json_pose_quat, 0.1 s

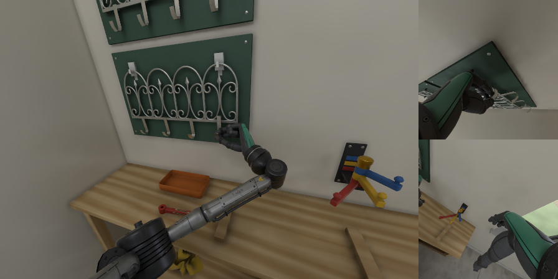R 420 -349 563, 0 0 -100, 100 0 0, 96, tips 15 -12 123, 21 106 124, 4 106 125, -13 107 122, -28 104 102. L 653 188 252, 10 99 3, -90 10 -42, 0, tips 15 -40 124, 24 -53 125, 7 -55 125, -10 -43 56, -22 -42 51. Base. Head 21 14. Camera 178 33 468, 85 34 -41, 34 -94 -7
{"right": {"position": [0.420, -0.349, 0.563], "rotation": [0.000, -0.707, -0.707, 0.000], "gripper": 0.096, "thumb": [0.015, -0.012, 0.123], "index": [0.021, 0.106, 0.124], "middle": [0.004, 0.106, 0.125], "ring": [-0.013, 0.107, 0.122], "little": [-0.028, 0.104, 0.102]}, "left": {"position": [0.653, 0.188, 0.252], "rotation": [0.624, -0.567, 0.402, 0.357], "gripper": 0.000, "thumb": [0.015, -0.040, 0.124], "index": [0.024, -0.053, 0.125], "middle": [0.007, -0.055, 0.125], "ring": [-0.010, -0.043, 0.056], "little": [-0.022, -0.042, 0.051]}, "base": [0.000, 0.000, 0.000], "head": [0.358, 0.243]}

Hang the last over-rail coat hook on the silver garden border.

{"left": {"position": [0.656, 0.190, 0.250], "rotation": [0.633, -0.568, 0.390, 0.351], "thumb": [0.016, -0.051, 0.120], "index": [0.023, -0.048, 0.123], "middle": [0.006, -0.049, 0.122], "ring": [-0.010, -0.044, 0.055]}, "head": [0.358, 0.241]}
